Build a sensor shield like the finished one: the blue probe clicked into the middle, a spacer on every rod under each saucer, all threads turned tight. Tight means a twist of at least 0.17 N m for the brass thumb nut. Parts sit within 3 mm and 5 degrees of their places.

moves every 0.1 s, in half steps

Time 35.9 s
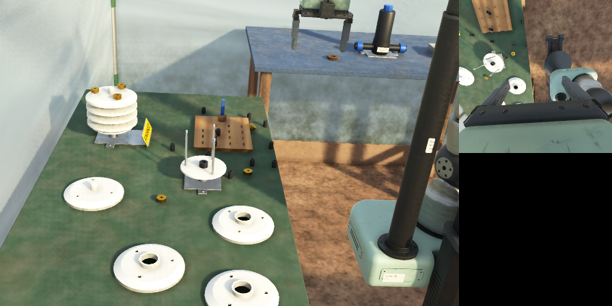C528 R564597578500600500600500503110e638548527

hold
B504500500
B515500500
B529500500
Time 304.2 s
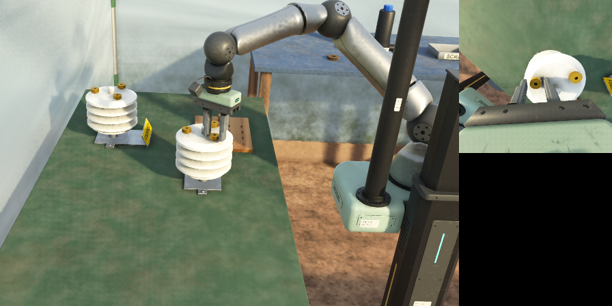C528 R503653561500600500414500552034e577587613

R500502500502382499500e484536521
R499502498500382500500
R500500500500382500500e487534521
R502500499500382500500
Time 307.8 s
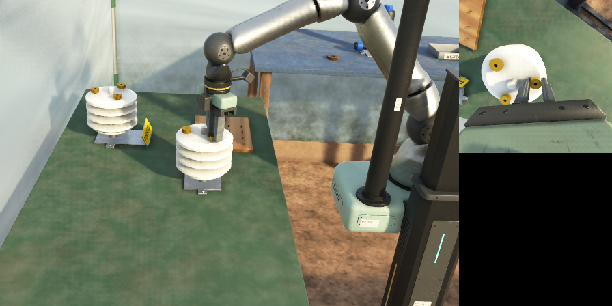C528 R503654561500600500554500416024e586568586

hold
hold
R501500502502448499510
R501500502502398499500
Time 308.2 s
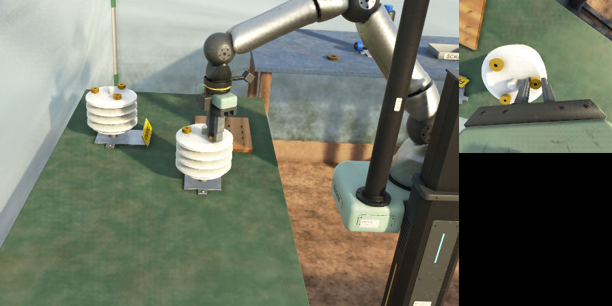C528 R503654561500600500556500417024e585568586

R500500500500382500500
R501500497500382500500e492514535
R500500500499382498500
R499500503499384498500
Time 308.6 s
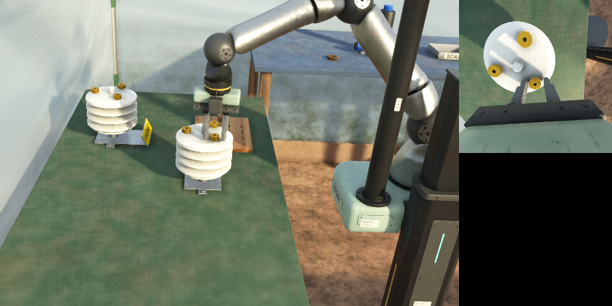C528 R503654561500600500600500491034e584571593

R500500500500384500500
R501500497500382500500e491518533
R500500500500382500500
R498500501500382500500
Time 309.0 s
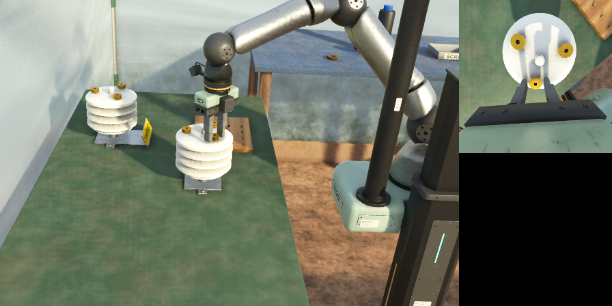C528 R503654561500600500561500579034e582575600

R500500500500382500500e487526533
R500502500500382500500
R501502502500382500500
R501500497500384500500e486530529
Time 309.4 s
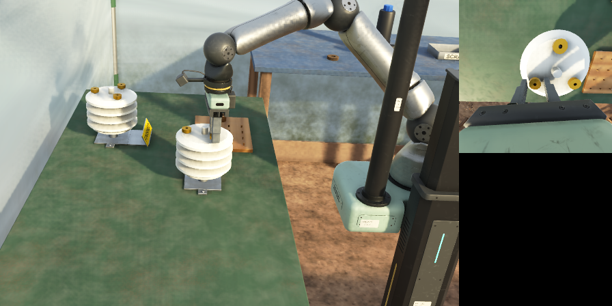C528 R503654561500600500476500597034e580580607

R499500498500384500500
R499500503500382500500
R500500500500382500500e484532525
R500502500502382499500
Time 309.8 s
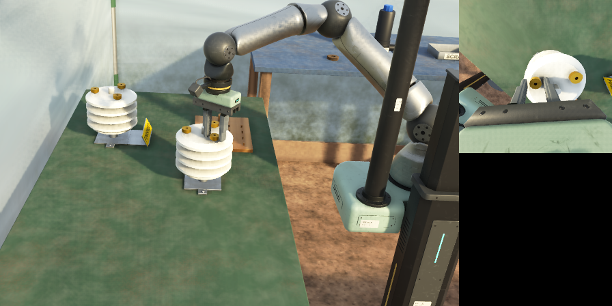C528 R503654561500600500409500542034e576587613

R500502500500382500500e485534522
R502500499500382500500
R500500500500382500500e486536520
R499500498500384500500
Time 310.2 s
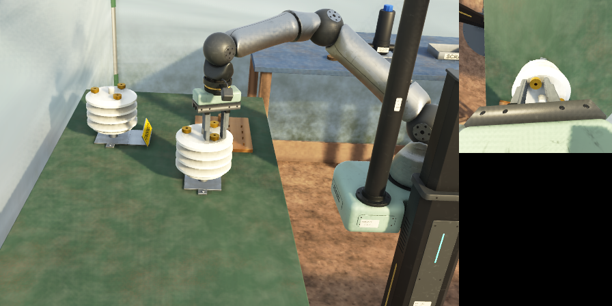C528 R503654561500600500411500455034e573595617

R498500501500384500500e487534514
R500500500500390500500
R500500500500432500500
R500500500500476500500
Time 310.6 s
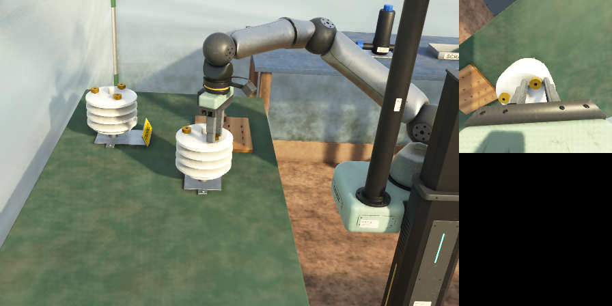C528 R503654561500600500464500407034e571600619

hold
hold
R500500500500550500466e503490498
R500500500500600500500
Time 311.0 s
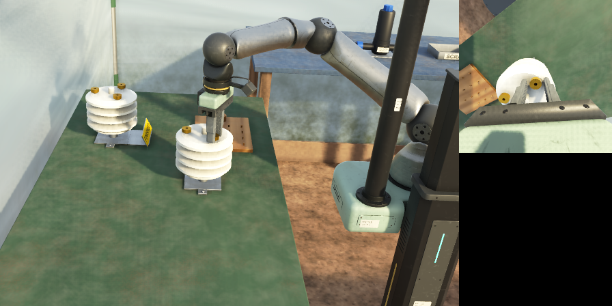C528 R503654561500600500461500408034e571599619

R502500499500618500500e514468488
R502500499500618500500
R502500499500618500500e513468483
R502500499500618500500
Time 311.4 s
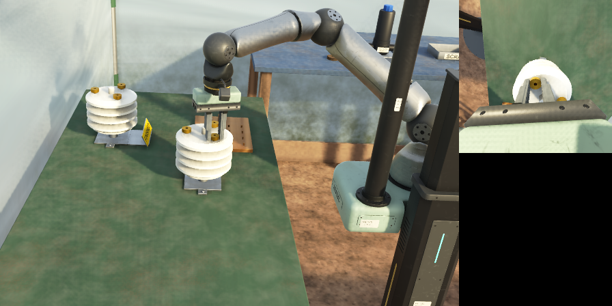C528 R503654561500600500402500483022e574592616

R500500500500618500500e511468480
R500500500500618500500
R500500500500618500500e512470477
R499500498500618500500
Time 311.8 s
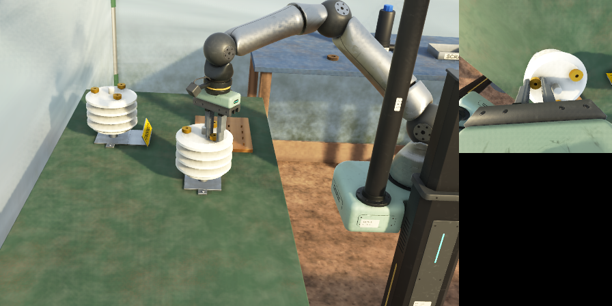C528 R503654561500600500418500557022e577585611

R499500498500616500500
R500500500500618500500e511472471
R500500500500618500500
R500500500500616500500
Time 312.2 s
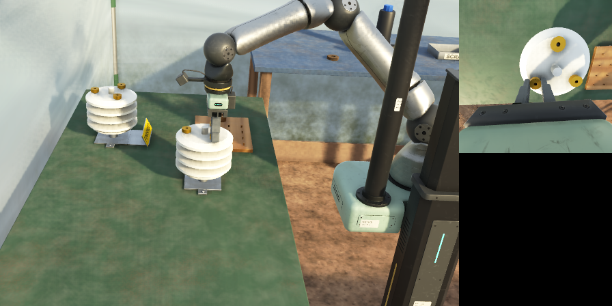C528 R503654561500600500505500600022e580579605

R500500500500618500500e510478469
R500500500500618500500
R500500500500618500500
R500500500500618500500e508482470
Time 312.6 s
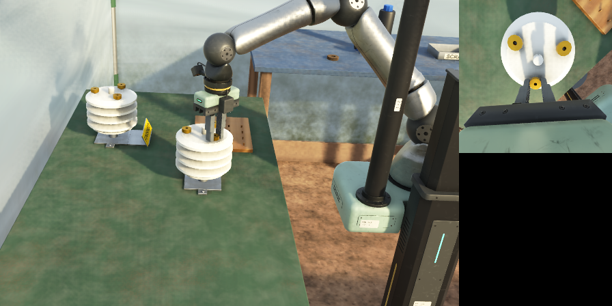C528 R503654561500600500581500559022e583574597

R500500500500618500500
R500500500500616500500
R501500502500618500500
R501500502500618500500e506488474
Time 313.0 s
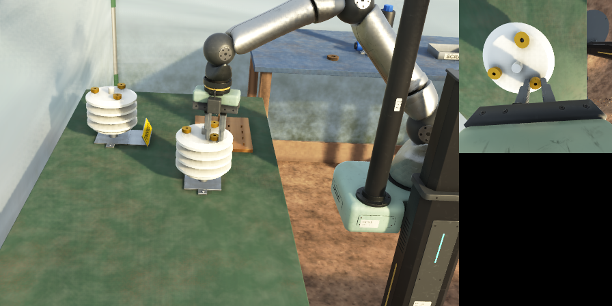C528 R503654561500600500596500474022e584570590

R501500502500618500500
R501500502500610500500
R501500502500568500500
hold
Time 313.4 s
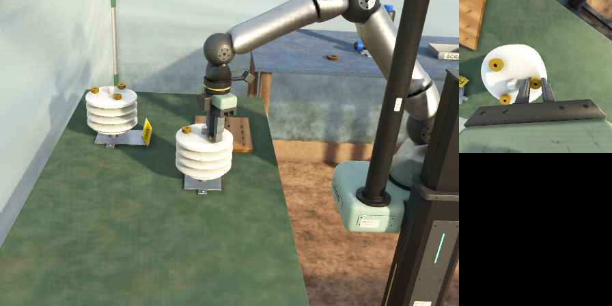C528 R503654561500600500554500416022e586568585

hold
R501500502500500500500
hold
R501500502502490499512
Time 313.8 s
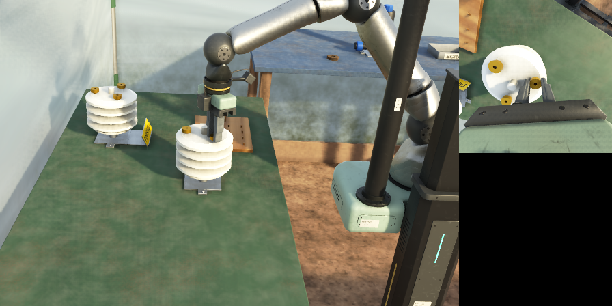C528 R503654561500600500552500415022e586568585

R501500502502448499500
R500500500500406500500
R500500500500386500500e492512535
R502500499500382500500
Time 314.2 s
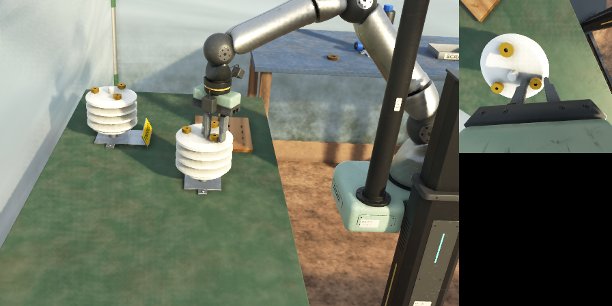C528 R503654561500600500591500458034e585570590

R500500500499382498500
R499500498499382498500
R499500498500382500500e489518534
R500500500500382500500
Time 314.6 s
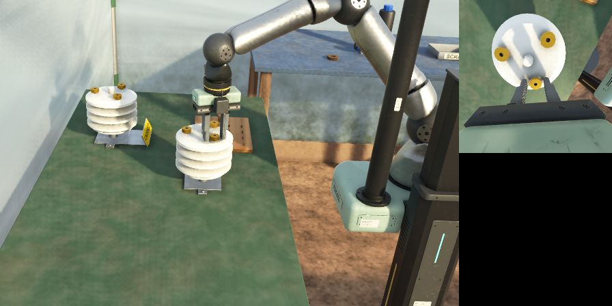C528 R503654561500600500589500545034e583573597

R501500502500382500500
R500500500500384500500
R500500500500382500500e488528535
R500502500500382500500
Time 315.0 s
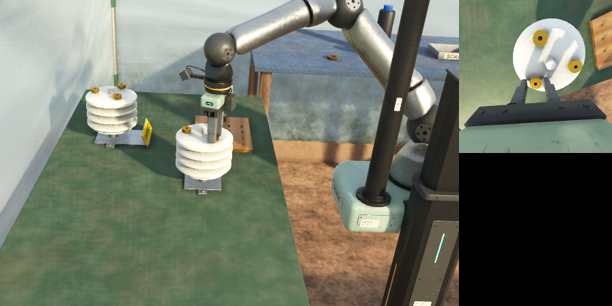C528 R503654561500600500520500598034e581578604

R501502502500382500500
R500500500500382500500e485530530
R500500500502382499500
R498500501502384499500
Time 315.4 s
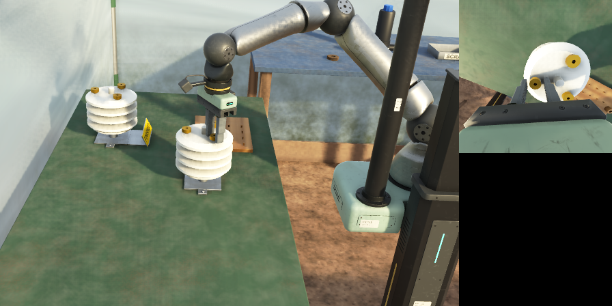C528 R503654561500600500445500583034e578584610

R501500497500384500500e484534525
R500502500500382500500
R501502502500382500500
R501500497500382500500e486534520
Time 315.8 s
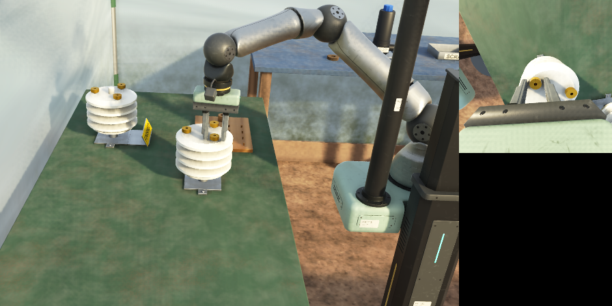C528 R503654561500600500400500498034e575591615

R500500500500382500500
R498500501500382500500e484536516
R500500500500384500500
R500502500500392500500
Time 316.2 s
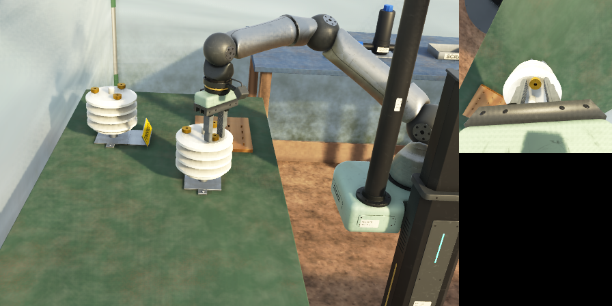C528 R503654561500600500439500421034e572598619

R502500499500432500500e492520507
R499500498500476500500
hold
hold
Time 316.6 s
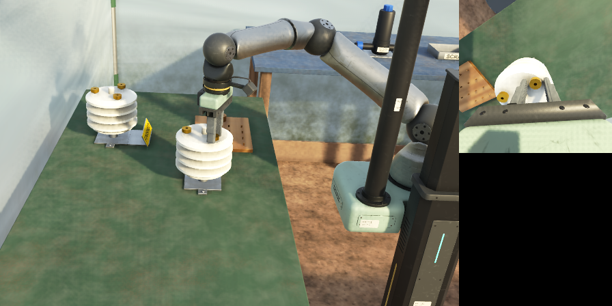C528 R503654561500600500465500406034e571601620

R500500500500550500466
R500500500500600500500e510472490
R502498499500616500500
R502498499500616500500e512468484
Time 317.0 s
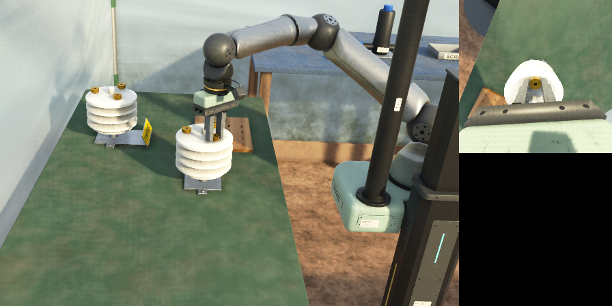C528 R503654561500600500419500441024e573596618

R502498499500618500500
R501498497500618500500
R501498497500618500500e511468480
R499498498500618500500
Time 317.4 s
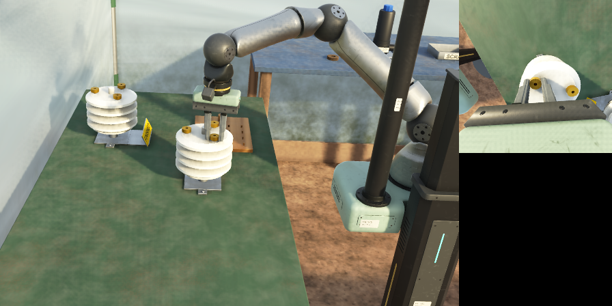C528 R503654561500600500404500527024e576589614

R499498498500618500500
R499498498500618500500e511472475
R499498498500618500500
R499498498500618500500
